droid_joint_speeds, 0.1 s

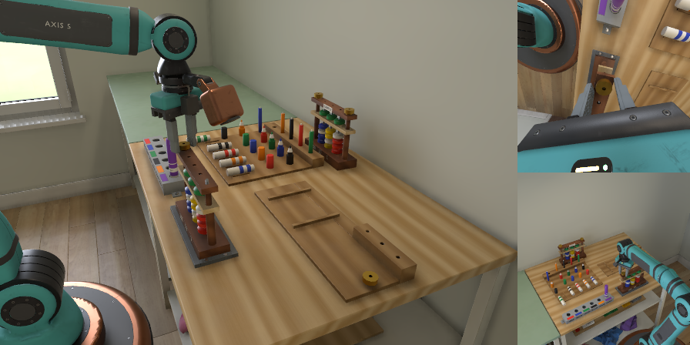R joints 14 -21 121 0 80 60, 430 -93 936, 0 0 -100, 96 28 -1, 37. Base. Camera 135 -838 1258, 49 74 -45, 83 -56 -1

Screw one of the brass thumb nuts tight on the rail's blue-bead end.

[0.02, -0.01, 0.01, 0.03, 0.00, -1.96, 0.66, 0.000, 0.000, 0.00]
